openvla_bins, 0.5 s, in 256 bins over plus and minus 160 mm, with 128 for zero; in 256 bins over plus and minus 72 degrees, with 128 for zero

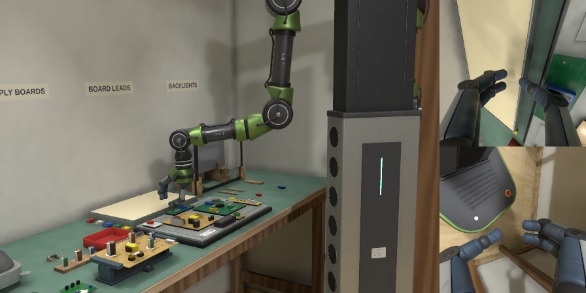R 582 402 1717, -65 74 14, -72 -67 18, 28, tips 0 -23 129, 12 22 131, -12 22 131. L -189 192 1643, -46 77 44, 70 62 -36, 20, tips 0 19 146, 12 -18 147, -12 -18 146. Base. Camera 1267, -2 -99 -15

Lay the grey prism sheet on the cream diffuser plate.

128 128 128 128 128 128 57 128 128 128 128 128 128 128 128 128 137 67 147 121 154 136 32 128 126 128 128 129 128 128 130 128 128 128 128
